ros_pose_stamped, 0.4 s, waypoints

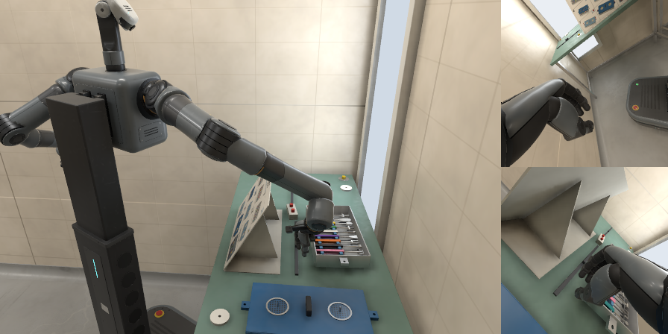R 200 -636 96, 3 -1 -100, 74 68 1, 20, tips 17 29 124, 25 65 125, 6 65 125, -13 40 66. L 109 377 65, 1 0 -100, -71 71 -1, 19, tips 17 -29 123, 25 -65 124, 6 -64 124, -13 -40 67. Base. Camera -666 -1057 810, 74 54 -40, 58 -81 -1
right_pose: {position: {x: 0.2001, y: -0.6358, z: 0.0959}, orientation: {x: 0.402, y: 0.916, z: 0.001, w: 0.014}}
right_gripper: {position: 0.0198}
right_thumb: {thumb_x: 0.0167, thumb_y: 0.0287, thumb_z: 0.1241}
right_index: {index_x: 0.0252, index_y: 0.0651, index_z: 0.1247}
right_middle: {middle_x: 0.0056, middle_y: 0.0649, middle_z: 0.1248}
right_ring: {ring_x: -0.0131, ring_y: 0.0400, ring_z: 0.0663}
left_pose: {position: {x: 0.1087, y: 0.3774, z: 0.0654}, orientation: {x: -0.382, y: 0.924, z: -0.001, w: 0.006}}
left_gripper: {position: 0.0190}
left_thumb: {thumb_x: 0.0165, thumb_y: -0.0292, thumb_z: 0.1229}
left_index: {index_x: 0.0251, index_y: -0.0649, index_z: 0.1242}
left_middle: {middle_x: 0.0056, middle_y: -0.0644, middle_z: 0.1243}
left_ring: {ring_x: -0.0131, ring_y: -0.0402, ring_z: 0.0665}
base: {forward: 0.0000, left: 0.0000, turn_left: 0.000}

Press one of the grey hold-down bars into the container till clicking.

right_pose: {position: {x: 0.2042, y: -0.6359, z: 0.0949}, orientation: {x: 0.402, y: 0.916, z: -0.004, w: 0.010}}
right_gripper: {position: 0.0206}
right_thumb: {thumb_x: 0.0167, thumb_y: 0.0282, thumb_z: 0.1241}
right_index: {index_x: 0.0256, index_y: 0.0651, index_z: 0.1247}
right_middle: {middle_x: 0.0056, middle_y: 0.0648, middle_z: 0.1248}
right_ring: {ring_x: -0.0133, ring_y: 0.0406, ring_z: 0.0656}
left_pose: {position: {x: 0.1130, y: 0.3774, z: 0.0648}, orientation: {x: -0.381, y: 0.925, z: 0.000, w: 0.003}}
left_gripper: {position: 0.0191}
left_thumb: {thumb_x: 0.0172, thumb_y: -0.0291, thumb_z: 0.1229}
left_middle: {middle_x: 0.0056, middle_y: -0.0645, middle_z: 0.1243}
left_ring: {ring_x: -0.0131, ring_y: -0.0399, ring_z: 0.0665}
base: {forward: 0.0023, left: -0.0001, turn_left: -0.067}
